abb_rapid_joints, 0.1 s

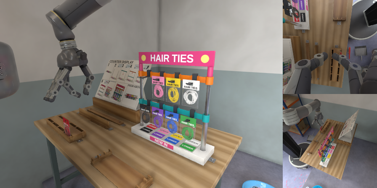R joints 45 74 80 121 -116 98 -107, 515 71 221, 5 -15 -99, -87 48 -12, 12, tips 0 -19 175, 30 124 157, 0 17 178, -30 123 159. Torso joints 869. Base. Camera -41 -343 375, 93 26 -25, 26 -96 -1
MoveAbsJ [45.3,74.4,80.3,120.6,-116.3,97.6,-106.9], vmax, fine, tool0;
g_MoveTo 12.1;
Set_thumb [0.0,-18.6,175.5];
Set_index [30.3,124.4,156.9];
Set_middle [0.0,16.8,177.7];
Set_ring [-30.3,122.6,159.0];
Set_torso [869.4];
Set_base [0.0,0.0,0.0];

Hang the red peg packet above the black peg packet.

MoveAbsJ [39.5,78.2,79.9,115.6,-112.9,97.6,-106.8], vmax, fine, tool0;
g_MoveTo 12.3;
Set_thumb [0.0,-18.8,175.4];
Set_index [30.3,123.9,157.4];
Set_middle [0.0,16.9,177.7];
Set_ring [-30.3,125.5,156.1];
Set_torso [868.1];
